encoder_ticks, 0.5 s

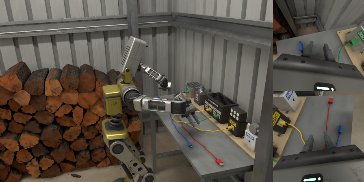R joints 98 50 -106 121 -124 115 134, 428 -321 102, 29 -69 -66, -92 -38 -1, 36. L joints 108 52 -118 117 -128 101 124, 468 352 101, 37 66 -65, 87 -49 0, 36. Torso joints 368. Base. Camera -247 -1633 882, 20 91 -35, 97 -23 -5
3167,2614,839,3428,634,3354,3572,36,3272,2641,703,3374,597,3195,3464,36,368,0,0,2048

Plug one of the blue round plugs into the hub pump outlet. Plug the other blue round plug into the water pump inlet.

3276,2657,675,3450,794,3349,3799,36,3225,2629,721,3375,698,3319,3661,36,369,0,0,2048
